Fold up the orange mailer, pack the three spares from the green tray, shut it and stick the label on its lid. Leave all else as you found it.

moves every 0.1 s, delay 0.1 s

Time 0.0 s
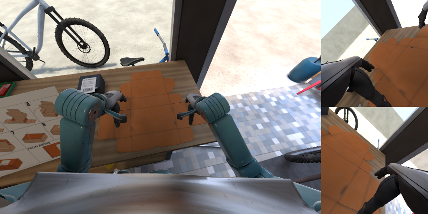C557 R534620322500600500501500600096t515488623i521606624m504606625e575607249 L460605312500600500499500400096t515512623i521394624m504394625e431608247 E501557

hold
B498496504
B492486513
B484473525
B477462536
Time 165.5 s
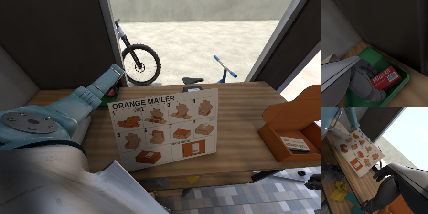C546 R599587258486596526455470584073t515503624i521591625m504591626e607576162 L414632409501599515600500493052t515487624i521420625m504420625e430575327 E538546

hold
hold
Lt500497500i500503500m500503500
Lt500495500i500505500m500505500
Li500505500
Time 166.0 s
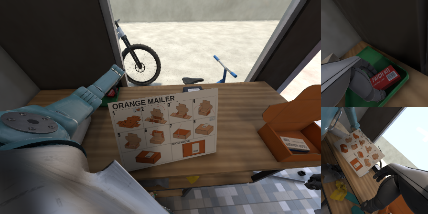C546 R599587258486596526455470584073t515503624i521591625m504591626e607576162 L414632409501599515600500493048t515485624i521422625m504422625e431575328 E538546

Lt500495500i500505500m500505500
Lt500496500i500505500m500505500
Lt500501500i500505500m500500501
Lt500497500i500502500m500501500
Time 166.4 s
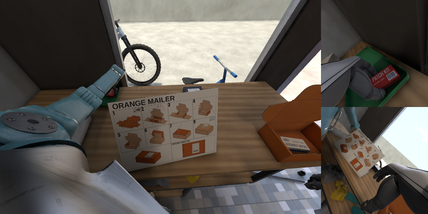C546 R599587258486596526455470584073t515503624i521591625m504591626e607576162 L414632409501599515600500493043t515483625i521426626m504425625e431575328 E538546

Lt500492498i500503499
L500502500t501487498i500504499m500502499
Lt501489498i500505499m500503499
Lt500490499i500507499m500505500
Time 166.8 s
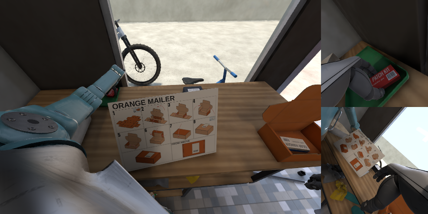C546 R599587258486596526455470584073t515503624i521591625m504591626e607576162 L414633409501599515600500493041t516481624i521426625m504425625e431575328 E538546

Lm500505500
L500501500500500500500
hold
L502487500500501500500
L504460500501504500500e479491497
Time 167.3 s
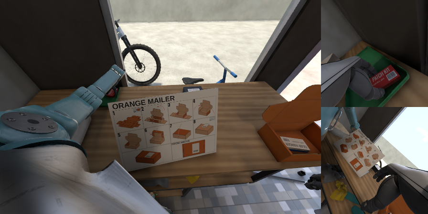C546 R599587258486596526455470584073t515503624i521591625m504591626e607576162 L414632409501599515600500493040t515482624i522427625m504425626e430575327 E538546

L507439500502510501500
L514433499502518501500
L519435500503524501500
L521435500503526502500
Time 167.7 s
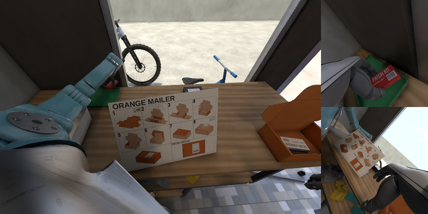C546 R599587258486596526455470584073t515503624i521591625m504591626e607576162 L419608409503598518597502474040t515482624i522427625m504426626e417569324 E538546

L521435500503527502500t501489498e477476497
L522435500503528502500e481474499
L522435500504528502500e487475501
L521435500504527502500e492475503
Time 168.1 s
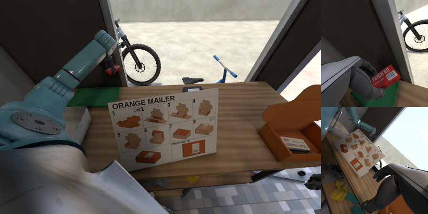C546 R598587258486596526455470584073t515503624i521591625m504591626e607575162 L428581409507598521579507439040t515481624i522427625m504425626e410559324 E538546

L521435500504527502500
L521436500503527502500
L517450500503521501500
L508475500
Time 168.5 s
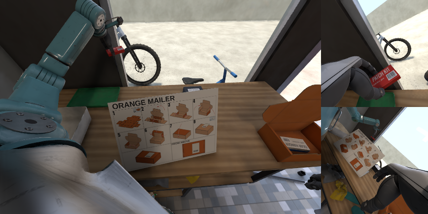C546 R598587258486596526455470584073t515503624i521591625m504591626e607576162 L437554409512597522550513414040t515481624i522427625m504425626e411551327 E538546

L502495501500503500500
L500501501
hold
hold
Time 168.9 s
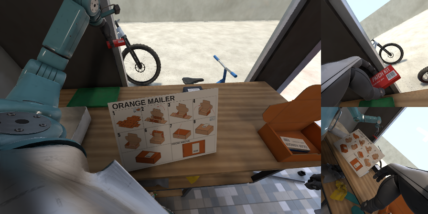C546 R599587258486596526455470584073t515503624i521591625m504591626e607576162 L438551409513597522545514412040t515481624i522427625m504425626e411551327 E538546

B501497502
B502491505
B504485509
B506479512
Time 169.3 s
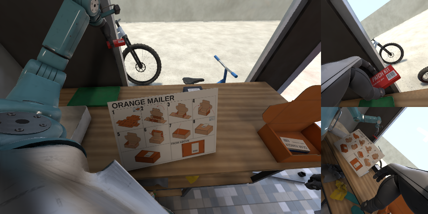C546 R599587258486596526455471584073t515503624i521591625m504591626e608576162 L438551410513597522545514412040t515481624i522427625m504425626e411551327 E538546

B507473515
B508468518
B510463522
B512457525
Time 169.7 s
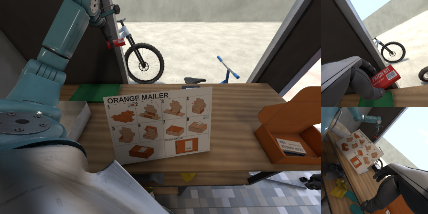C546 R599587258486596526455471584073t515503624i521591625m504591626e608576162 L438551410513597522545514412040t515481624i522427625m504425626e411551327 E538546

B513453527
B514449530
B516445532
B517442534
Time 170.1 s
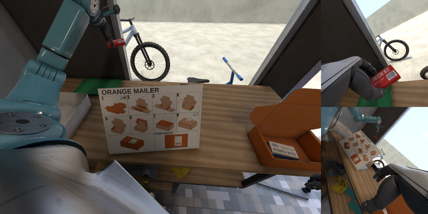C546 R599587258486596526455471584073t515503624i521591625m504591626e608576162 L438551410513597522545514412040t515481624i522427625m504425626e411551327 E538546

B517439536
B518436537
B519434538
B520433539
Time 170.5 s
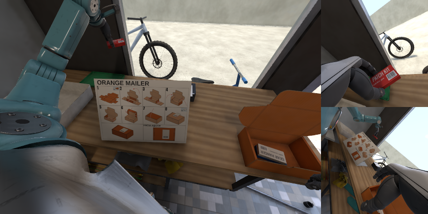C546 R599587258486596526455471584073t515503624i521591625m504591626e608576163 L438551410513597522545514412040t515481624i522427625m504425626e411551327 E538546

B520432540
B520432540
B520432540
B520433540
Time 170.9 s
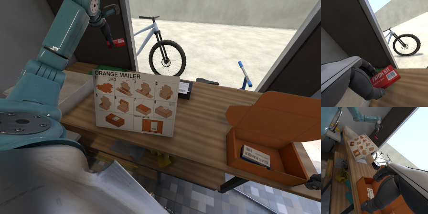C546 R599587258486596526455471584073t515503624i521591625m504591626e607576163 L438551410513597522545514412040t515481624i522427625m504425626e411551327 E538546

B519434539
B518435538
B518437536
B517440535
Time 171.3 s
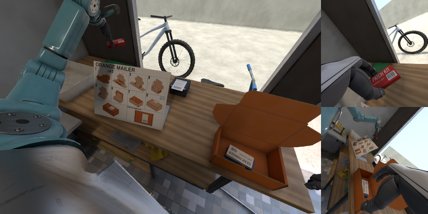C546 R599587258486596526455470584073t515503624i521591625m504591626e607576163 L438550410513597522545514412040t515481624i522427625m504425626e411551327 E538546

B516444533
B515447531
B514451529
B512456526
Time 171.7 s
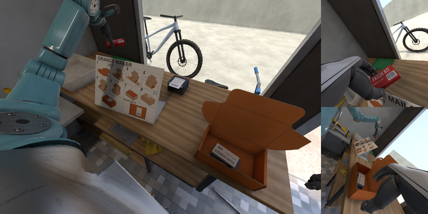C546 R598587258486596526455470584073t515503624i521591625m504591626e607576163 L438550410513597522545514412040t515481624i522427625m504425626e411551327 E538546

B511461523
Lt502490499i499507499m500505498 B510465520
B508470517
B506476514
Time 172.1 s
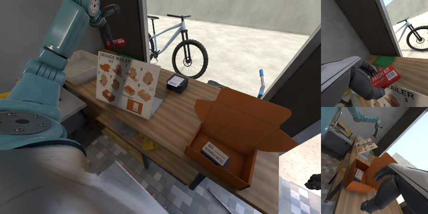C546 R598587258486596526455470584073t515503624i521591625m504591626e607576162 L438551410513597522545514412040t517482625i521427625m504426625e411551327 E538546

B504482510
B503489507
Lt500488498i500506499m500503499 B502495504
hold
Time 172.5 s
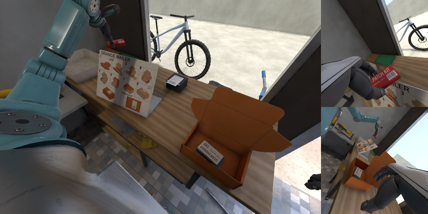C546 R598587258486596526455470584073t515503624i521591625m504591626e607576163 L438550410513597522545514412040t517482625i521427625m504427625e411551327 E538546

hold
hold
hold
L503502497500502500500
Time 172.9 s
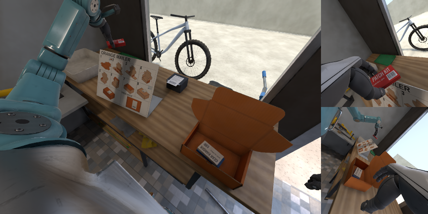C546 R598587258486596526455470584073t515503624i521591625m504591626e607576162 L438551410513597522545514412040t517482625i521427625m504426625e411551327 E538546

L517510482499510501500t499489498
L532518466498518501500
L541523457497523502500
L543524456497524502500
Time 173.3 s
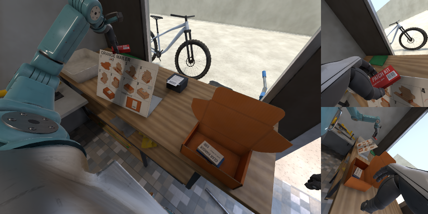C546 R599587258486596526455470584073t515503624i521591625m504591626e607576162 L450557398515597517524513404040t515482624i521427625m504426625e405553322 E538546

L543524456497525501500
L543524456497525501500
L543524456497524501500
L543524456496524502500
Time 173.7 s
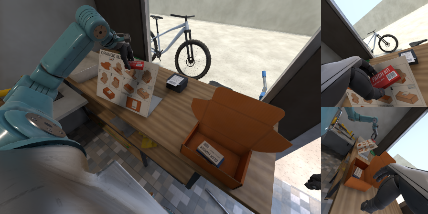C546 R599587258486596526455470584073t515503624i521591625m504591626e607576162 L468567379517598508489510401040t515482624i521427625m504426625e404561319 E538546

L544524456496523502500
L545524457497522501500
L546524458498520500500e516518504
L546523458498517501500e524520508
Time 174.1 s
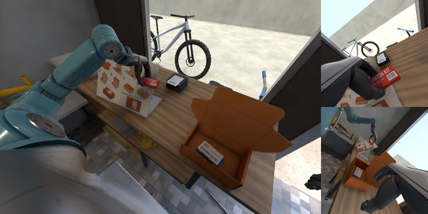C546 R599587258486596526455471584073t515503624i521591625m504591626e607576162 L487577361516599499459505409040t515482624i521427625m504426625e408567320 E538546

L547522459498515501500
L548522461498513500500
L549522462498510500500
L549522462499508500500
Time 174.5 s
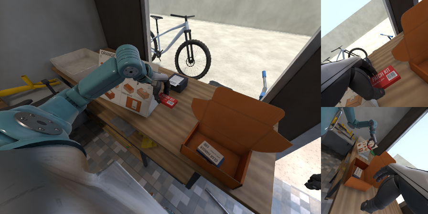C546 R599587258486596526455471584073t515503624i521591625m504591626e607575162 L508587344514599493442502418040t515482624i521427625m504426625e423576324 E538546

L550522462499508500500
L550522462499507500500
L550521463499506500500
L550521463499506500500
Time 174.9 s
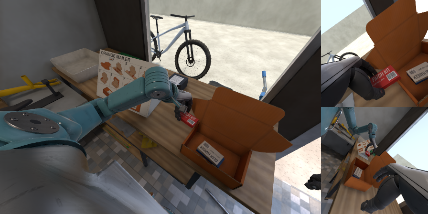C546 R599587258486596526455471584073t515503624i521591625m504591626e607575162 L529596328512599491434501425040t515482624i521427625m504426625e445586323 E538546

L550521463499507500500
L547524464499506500500
L538536471500505500500
L526547480500503500500
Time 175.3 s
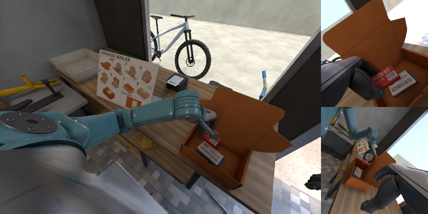C546 R598587258486596526455471584073t515503624i521591625m504591626e607575162 L549608314510599489428500431040t515482624i521427625m504426625e462593317 E538546

L512546490
L503538497500501499500
L499526501
L499515501t500492499i500505499m500503499
